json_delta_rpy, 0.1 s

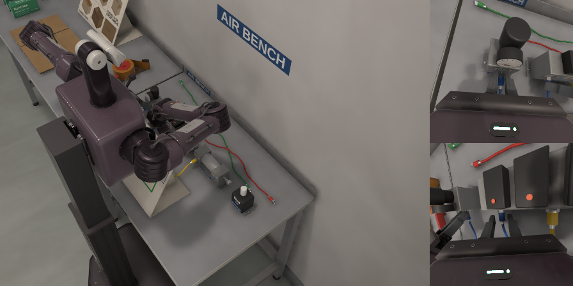R 336 227 53, 28 48 -83, 0 -87 -50, 27. L 346 362 58, 62 -14 -77, 0 -98 17, 14. Base. Camera -245 -933 1513, 38 50 -78, 80 -60 1

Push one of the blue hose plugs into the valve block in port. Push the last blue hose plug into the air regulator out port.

{"left": {"position": {"x": 1.6, "y": -0.1, "z": -0.3}, "grip": 0.00}}
